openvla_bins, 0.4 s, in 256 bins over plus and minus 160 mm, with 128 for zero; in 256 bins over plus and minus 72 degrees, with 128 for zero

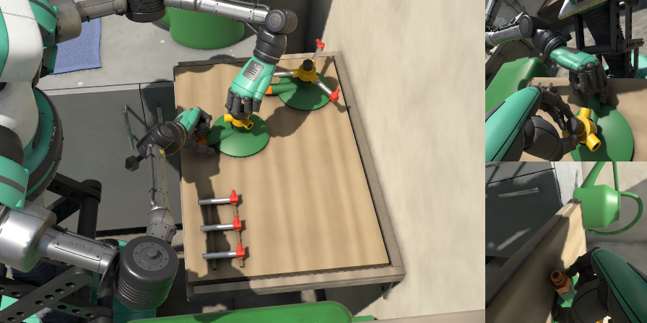R -82 -49 1475, 65 34 68, -20 -79 58, 25, tips 15 19 124, 15 75 126, 6 44 74, -10 40 66, -21 39 60. L 3 -120 1431, -1 60 80, 63 -62 47, 17, tips 15 -31 124, 24 -68 126, 6 -58 124, -9 -41 60, -22 -40 55. Base. Camera 1191, 1 -60 -80

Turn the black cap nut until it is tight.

128 128 128 128 128 128 66 128 128 128 128 128 128 128 128 128 128 128 128 128 128 128 128 125 130 129 88 75 81 128 134 128 128 123 128 128 121 128 128 128 129 128 128 128 128 128 128
